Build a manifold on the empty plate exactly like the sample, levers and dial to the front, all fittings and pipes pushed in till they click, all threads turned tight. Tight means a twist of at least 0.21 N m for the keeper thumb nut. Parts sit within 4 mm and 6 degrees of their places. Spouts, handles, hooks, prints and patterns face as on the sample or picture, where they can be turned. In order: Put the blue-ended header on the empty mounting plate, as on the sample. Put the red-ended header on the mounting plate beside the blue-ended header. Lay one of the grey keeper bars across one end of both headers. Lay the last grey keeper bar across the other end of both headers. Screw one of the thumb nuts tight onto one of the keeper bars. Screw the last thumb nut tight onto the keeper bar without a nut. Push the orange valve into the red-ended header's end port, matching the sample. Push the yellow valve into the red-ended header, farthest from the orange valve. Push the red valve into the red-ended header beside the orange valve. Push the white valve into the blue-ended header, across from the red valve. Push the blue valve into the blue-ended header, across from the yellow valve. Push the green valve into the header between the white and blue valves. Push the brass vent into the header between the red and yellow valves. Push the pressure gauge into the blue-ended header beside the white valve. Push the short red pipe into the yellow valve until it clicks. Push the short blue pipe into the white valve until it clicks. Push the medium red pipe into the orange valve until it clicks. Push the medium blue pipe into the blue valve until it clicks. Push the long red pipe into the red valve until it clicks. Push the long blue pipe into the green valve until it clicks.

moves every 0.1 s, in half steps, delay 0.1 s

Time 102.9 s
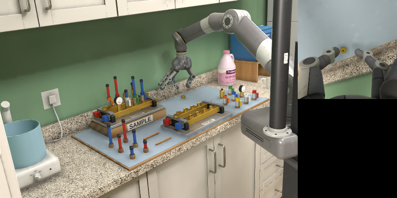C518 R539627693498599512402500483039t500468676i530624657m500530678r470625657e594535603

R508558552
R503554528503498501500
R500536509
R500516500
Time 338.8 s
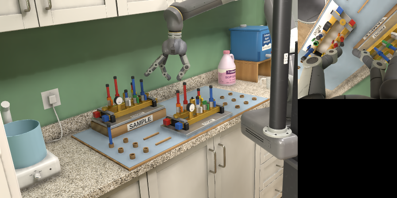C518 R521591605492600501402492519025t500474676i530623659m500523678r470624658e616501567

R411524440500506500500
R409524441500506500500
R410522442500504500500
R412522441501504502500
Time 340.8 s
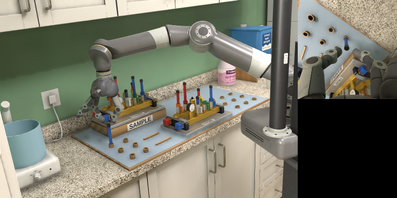C518 R449617557495600502406495533027t500474676i530623659m500524678r470625657e551542561

hold
R502512499
R502524499
R500528500
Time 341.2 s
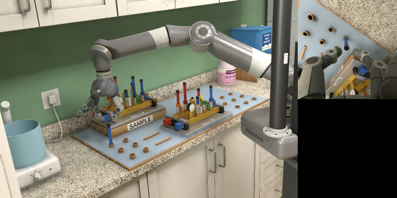C518 R448617557495600502406495533027t500474676i530623659m500524678r470625657e550543561

R500524500
R502516499
hold
hold
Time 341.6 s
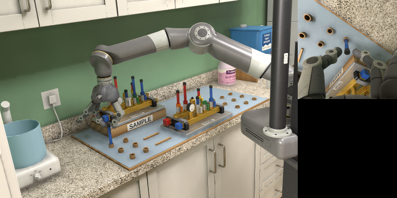C518 R449623557495600502406495533027t500474676i530623659m500524678r470625657e550544562

hold
Rt500506500i500502498m500495500
R500500500500498500500
Rm500495500
Rt500506500m500495500
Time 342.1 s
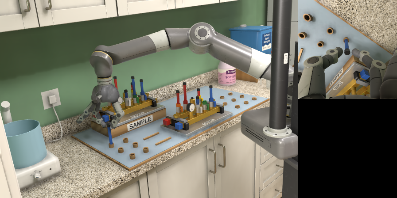C518 R449623557495600502406495533023t500476676i530622659m500522678r470625657e550544562

Rt500505500m500495500
R501498502t500502499m500497499
Rt500508496i500500499m500487494r500496504
R500498500500502500500t500514493i500496503m500477489r500493506
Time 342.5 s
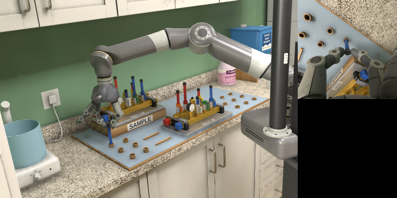C518 R449623557495600502405495532013t500481676i530622660m500518679r470625657e550544562

R500486500t500517492i500493505m500474487r500493506
R502470499t500517493i500494505m500474488r500492506
R505444502t500517493i500496503r500492506
R514424506i500498501r500492506
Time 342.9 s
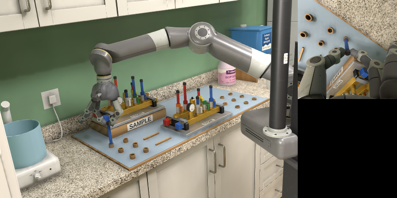C518 R448621557495600502406495533010t500483675i530612667m500516677r470618662e550543561

R539422519i500498501r500492505
R565434532i500498501r500492505e567434535
R586454542500500500500i500495503r500492505
R594472544500500500500i500495503r500492505
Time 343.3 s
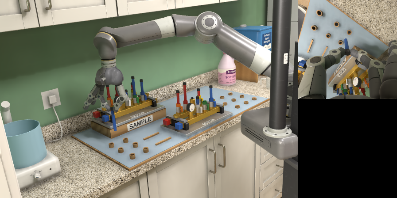C518 R457605561495600502406494533009t500483675i530608670m500516677r470607670e559532564

R598480542
R599478544500500500500i500496502r500497501
R598478547
R597480545i500497501r500499500
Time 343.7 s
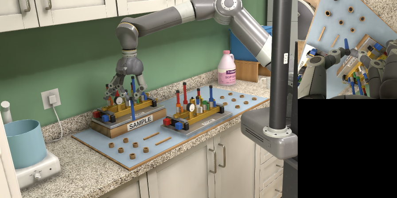C518 R478599571493600503406493532009t500483675i530603673m500516677r470599675e580516570

R597480545i500497501m500473487r500497501e586456497
R597480545i500497501r500496502
R598480547500500500500i500496502
R594480544i500496502
